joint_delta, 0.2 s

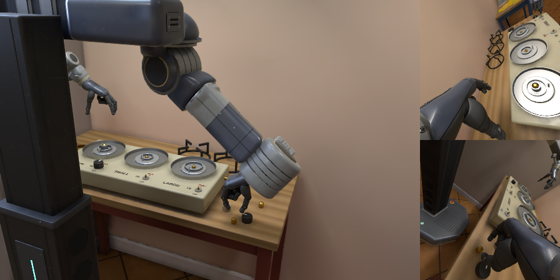R joints 101 56 -112 89 93 -74 -100, 288 -319 60, 0 0 -100, 0 100 0, 16, tips 15 25 124, 15 69 125, 6 43 74, -10 40 66, -21 39 60. L joints 62 80 -96 57 121 -67 -75, 543 376 206, 0 0 -100, -50 87 0, 93, tips 15 7 124, 24 -101 125, 6 -101 126, -10 -40 66, -21 -39 59. Torso joints 693. Base. Camera -564 -544 637, 87 32 -37, 36 -93 3

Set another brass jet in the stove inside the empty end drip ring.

R499486493480492509484496t500501500i500499500m500501500r499500500l500499500 Lt500500500i500500500m500500500r500500500l500500499 B500500500
